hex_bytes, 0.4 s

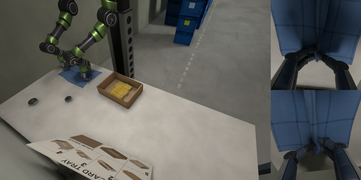R -588 678 851, -2 100 -1, -52 -2 -85, 0, tips 0 -7 142, 12 7 144, -12 7 144. L -378 678 721, -1 100 -1, 52 2 85, 0, tips 0 9 142, 12 -9 144, -12 -8 144. Base. Camera 693, -1 76 66, 100 2 0

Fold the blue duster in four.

80E80A72072680E81DFFF8008008008008008008007F38027EA7F27238D27F881EFED8007F480380080E80180080E803800800800
